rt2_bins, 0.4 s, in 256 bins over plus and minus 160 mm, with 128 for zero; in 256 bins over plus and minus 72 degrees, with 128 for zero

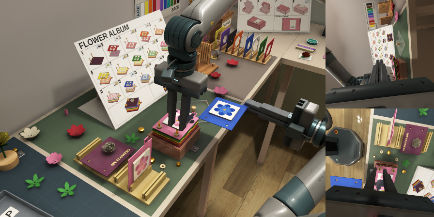R 565 -24 116, 0 0 -100, 100 1 0, 24. L 420 -178 149, 100 -8 0, 0 0 -100, 1. Base. Camera 258 531 631, 44 -68 -59, -83 -56 2

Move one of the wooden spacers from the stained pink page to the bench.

0 128 128 127 128 128 128 207 128 128 128 128 128 128 249 128 128 128
